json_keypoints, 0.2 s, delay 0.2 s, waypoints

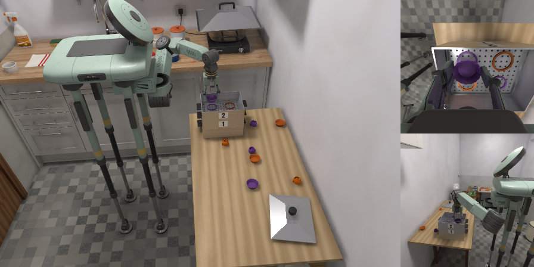R 508 76 316, 0 0 -100, 100 1 0, 56. Base. Camera 422 -1357 1311, 1 75 -66, 100 -5 -4
{"arm": {"points": [508.5, 76.3, 435.9, 470.6, 75.6, 315.9, 546.3, 76.2, 315.9]}, "base": [0.0, 0.0, 0.000]}

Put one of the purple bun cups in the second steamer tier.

{"arm": {"points": [508.1, 75.1, 418.3, 471.1, 75.3, 298.2, 545.8, 75.0, 298.4]}, "base": [0.0, -0.3, 0.000]}
